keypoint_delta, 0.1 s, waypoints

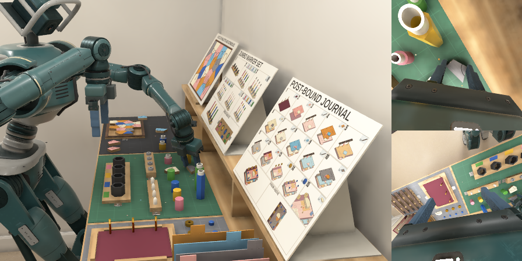R -254 362 1122, 1 100 0, -1 0 100, 110. L -2 629 1488, 20 94 28, 81 0 -59, 46. Base. Camera 652, 1 31 95, 100 -2 0

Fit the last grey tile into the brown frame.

R501500500497500500497499500 L497490495495499505505499498 B500499500
